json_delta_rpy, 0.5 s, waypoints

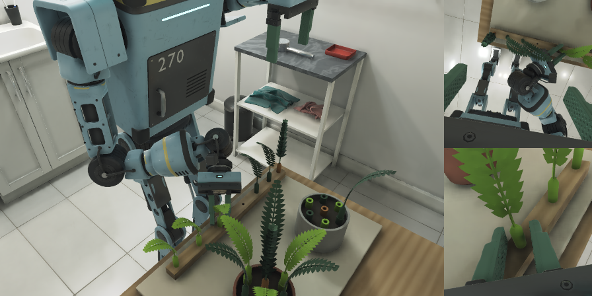R 398 -209 54, 57 -66 -49, -75 -66 1, 27. L 431 -28 455, 0 0 -100, 0 -100 0, 110. Base. Camera 770 -639 730, -51 60 -62, 76 65 0

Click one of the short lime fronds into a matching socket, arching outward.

{"right": {"position": {"x": -0.1, "y": 0.0, "z": 3.1}, "grip": 0.06}, "left": {"position": {"x": 0.0, "y": 0.3, "z": 0.4}}, "base": {"forward": -0.2, "left": 0.0, "turn_left": 0.0}}
